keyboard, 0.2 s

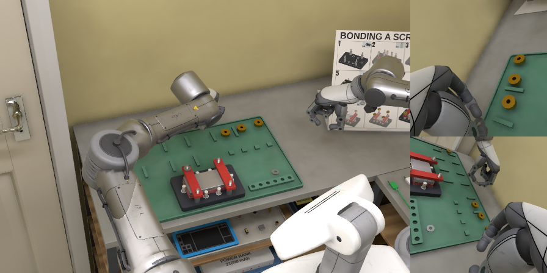R 376 1052 1151, 0 100 0, -90 0 44, 11, tips 16 31 122, 18 70 124, 7 47 80, -11 43 71. L 61 1124 1226, 1 100 2, -35 2 -93, 4, tips 17 -37 123, 19 -65 123, 7 -48 72, -11 -45 64. Base. Camera 2049, 3 69 72, 100 -5 0

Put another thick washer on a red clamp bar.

L> d12 r4 s47 x4
